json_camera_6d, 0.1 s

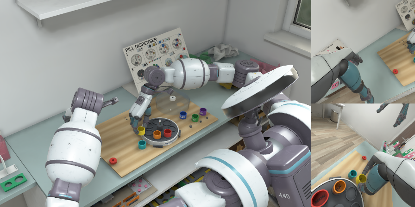R -70 113 1627, -1 80 60, -67 44 -60, 17, tips 22 31 153, 23 83 155, 9 55 79. L -267 117 1289, 0 80 59, 65 45 -61, 119, tips 22 14 152, 30 -130 154, 6 -130 154. Base. Camera 1147, 0 -80 -59
{"right": {"position": [-0.070, 0.113, 1.627], "rotation": [0.745, 0.405, -0.531, -0.667, 0.439, -0.602], "gripper": 0.017, "thumb": [0.022, 0.031, 0.153], "index": [0.023, 0.083, 0.155], "middle": [0.009, 0.055, 0.079]}, "left": {"position": [-0.267, 0.117, 1.289], "rotation": [0.760, -0.387, 0.522, 0.650, 0.451, -0.612], "gripper": 0.119, "thumb": [0.022, 0.014, 0.152], "index": [0.030, -0.130, 0.154], "middle": [0.006, -0.130, 0.154]}, "base": [0.000, 0.000, 0.000]}

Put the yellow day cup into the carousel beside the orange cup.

{"right": {"position": [-0.042, 0.104, 1.646], "rotation": [0.779, 0.371, -0.506, -0.628, 0.458, -0.630], "gripper": 0.002, "thumb": [0.022, 0.039, 0.151], "index": [0.024, 0.073, 0.153], "middle": [0.009, 0.055, 0.079]}, "left": {"position": [-0.267, 0.117, 1.289], "rotation": [0.760, -0.386, 0.522, 0.650, 0.450, -0.612], "gripper": 0.119, "thumb": [0.022, 0.014, 0.152], "index": [0.030, -0.130, 0.154], "middle": [0.006, -0.130, 0.154]}, "base": [0.000, 0.000, 0.000]}
